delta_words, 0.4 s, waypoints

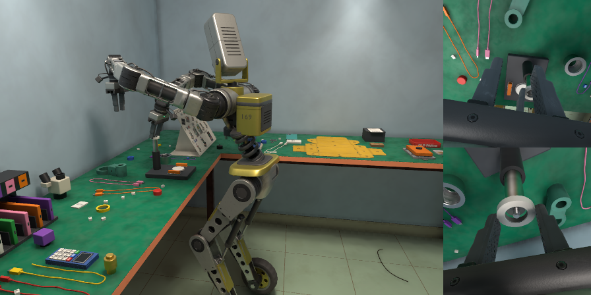R -326 346 1533, -32 94 13, -37 0 -93, 42. L -475 213 1508, 0 100 0, 31 0 95, 35. Base. Camera 540, 0 26 97, 100 1 0

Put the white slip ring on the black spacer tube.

R down 7 close 10 B500500500
